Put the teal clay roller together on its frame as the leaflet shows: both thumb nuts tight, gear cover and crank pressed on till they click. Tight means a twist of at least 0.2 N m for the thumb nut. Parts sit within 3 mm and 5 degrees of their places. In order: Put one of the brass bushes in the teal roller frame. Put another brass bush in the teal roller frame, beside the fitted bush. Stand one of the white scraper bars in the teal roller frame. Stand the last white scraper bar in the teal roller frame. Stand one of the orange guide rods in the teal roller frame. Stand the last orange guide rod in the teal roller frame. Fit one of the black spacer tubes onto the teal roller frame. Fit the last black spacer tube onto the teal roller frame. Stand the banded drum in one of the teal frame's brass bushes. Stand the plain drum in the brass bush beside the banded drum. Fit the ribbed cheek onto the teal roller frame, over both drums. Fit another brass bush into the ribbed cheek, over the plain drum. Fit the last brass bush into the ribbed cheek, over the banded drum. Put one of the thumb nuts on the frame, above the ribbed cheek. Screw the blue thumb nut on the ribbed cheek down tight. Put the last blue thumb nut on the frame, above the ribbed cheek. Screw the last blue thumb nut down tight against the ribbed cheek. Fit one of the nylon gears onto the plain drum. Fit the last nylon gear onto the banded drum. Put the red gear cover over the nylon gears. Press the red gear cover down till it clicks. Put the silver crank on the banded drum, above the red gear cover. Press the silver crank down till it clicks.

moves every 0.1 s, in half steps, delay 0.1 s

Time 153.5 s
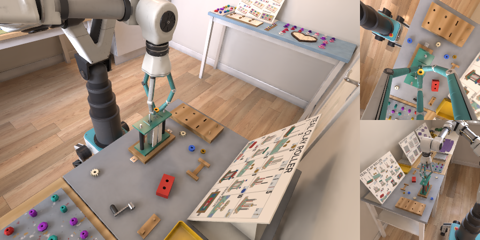C543 R488609382500600500572500431015t500489700i512508700m487509700e409522338

R498504506497498500500
R497510507496498499500
R497512507
R498508506497500500500
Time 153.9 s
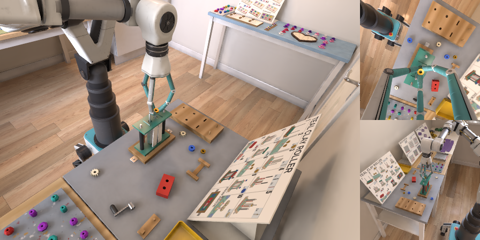C543 R487611382500600498573499432015t500489700i512508700m487509700e409522338

R499504504
R500504503
R500504503
R500506503
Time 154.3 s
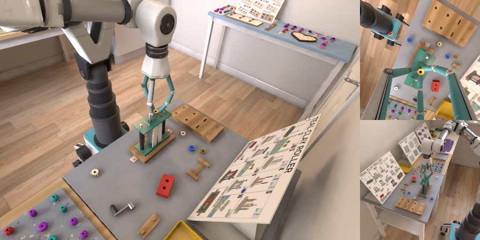C543 R487612382500600498573499431015t500489700i512508700m487509700e410523338

hold
hold
hold
hold
R499508502
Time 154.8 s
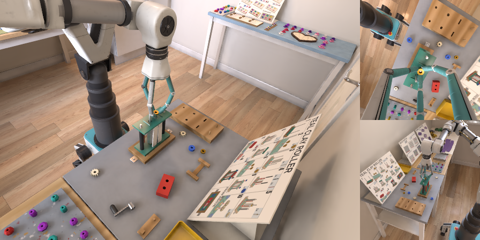C543 R487613382500600498573499431015t500489700i512508700m487509700e410523338

R497516503t500504499i494498498m507495497
R497520503501500498500e494508495
R500516503
R500508503
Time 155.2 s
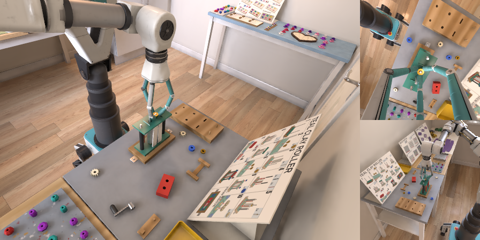C543 R487616382500600498573499431015t500488700i511508699m486508700e410524338

hold
hold
Rt500503499i497498499m506498498
Rt500501500i499499500m502499500
Rt500499500i501500500m499500500
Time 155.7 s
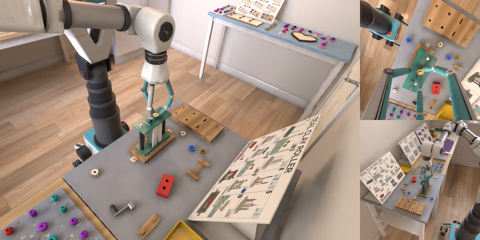C543 R487616382501600498573498431015t500488700i511508699m485508700e410524338

Rt500499500i501501500m499501500
Rt500498500i502501501m499501500
Rt500497500i503502501m499501500
Rt500496500i505503501m498501500
